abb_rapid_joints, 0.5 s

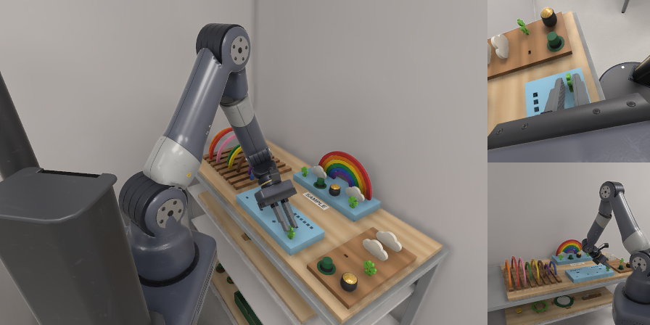R joints 32 44 109 126 -59 149, 238 -295 87, -55 -48 -68, -66 75 0, 16. Torso joints 533. Base. Camera -393 -279 640, 86 15 -49, 17 -99 -1
MoveAbsJ [31.9,43.6,109.5,125.7,-59.4,149.4], vmax, fine, tool0;
g_MoveTo 16.4;
Set_torso [532.9];
Set_base [0.0,0.0,0.0];

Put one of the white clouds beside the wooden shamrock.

MoveAbsJ [36.4,38.6,101.7,127.6,-65.4,136.6], vmax, fine, tool0;
g_MoveTo 22.4;
